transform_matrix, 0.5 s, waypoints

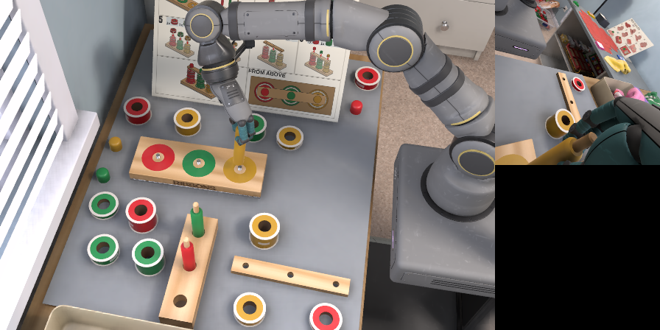R 498 28 928, 0 1 -100, -57 82 1, 13, tips 12 25 104, 21 53 106, 6 49 104. Base. Camera 385 718 1848, 8 -56 -83, -99 -16 2
matrix: -0.824 -0.567 -0.003 0.498 -0.567 0.824 0.006 0.028 -0.001 0.007 -1.000 0.928; gripper: 0.013; thumb: 0.012 0.025 0.104; index: 0.021 0.053 0.106; middle: 0.006 0.049 0.104
base: 0.000 0.000 0.000

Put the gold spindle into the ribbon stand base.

matrix: -0.787 -0.617 -0.002 0.502 -0.617 0.787 0.003 0.022 0.000 0.004 -1.000 0.911; gripper: 0.000; thumb: 0.015 0.033 0.102; index: 0.019 0.046 0.104; middle: 0.005 0.047 0.103
